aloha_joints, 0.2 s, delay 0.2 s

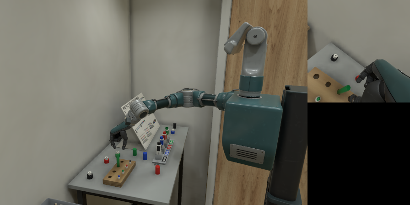R joints 83 25 -89 93 53 -68 60, 609 40 133, -1 0 -100, 97 26 -1, 17, tips 15 24 125, 15 69 126, 6 43 74, -10 40 66, -22 39 59. Torso joints 677. Base. Camera 1 799 617, 46 -85 -26, -88 -48 1
[1.456, 0.436, -1.555, 1.632, 0.922, -1.186, 1.054, 0.17, 0.015, 0.024, 0.125, 0.015, 0.069, 0.126, 0.006, 0.043, 0.074, -0.010, 0.040, 0.066, -0.022, 0.039, 0.059, 0.677, 0.000, 0.000, 0.000]

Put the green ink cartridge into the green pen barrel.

[1.439, 0.411, -1.561, 1.609, 0.897, -1.176, 1.067, 0.18, 0.015, 0.024, 0.125, 0.014, 0.068, 0.126, 0.007, 0.044, 0.074, -0.010, 0.040, 0.065, -0.021, 0.040, 0.059, 0.677, 0.000, 0.000, 0.000]
